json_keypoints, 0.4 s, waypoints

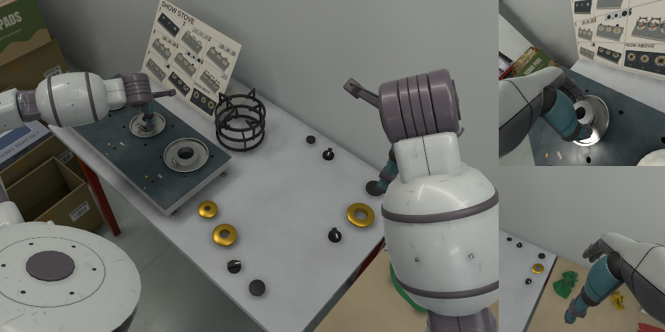R 718 -171 582, 0 0 -100, 100 0 0, 119, tips 21 -14 152, 30 130 154, 6 130 155. L 604 662 112, -1 0 -100, -32 -95 0, 54, tips 20 -19 153, 30 -94 154, 5 -94 154. Base. Camera 188 -366 1183, 40 48 -78, 77 -63 1
{"right": {"points": [717.7, -171.8, 701.9, 648.3, -171.4, 581.8, 787.3, -171.3, 581.9], "thumb": [21.3, -13.6, 151.9], "index": [29.9, 129.6, 153.6], "middle": [5.7, 130.3, 154.5]}, "left": {"points": [605.8, 662.0, 232.2, 592.4, 627.2, 112.2, 616.5, 697.4, 112.1], "thumb": [20.2, -19.3, 153.2], "index": [29.6, -93.9, 154.3], "middle": [5.2, -93.9, 154.4]}, "base": [0.0, 0.0, 0.000]}

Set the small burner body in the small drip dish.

{"right": {"points": [717.0, -170.7, 702.8, 647.4, -170.7, 582.9, 786.4, -170.7, 582.8], "thumb": [21.2, -13.5, 151.9], "index": [30.0, 129.5, 153.6]}, "left": {"points": [605.7, 661.8, 219.3, 594.6, 634.2, 99.3, 613.9, 690.2, 99.3], "thumb": [21.1, -37.6, 150.6], "index": [29.2, -82.5, 152.4], "middle": [5.6, -86.2, 152.6]}, "base": [-0.2, 0.1, 0.000]}
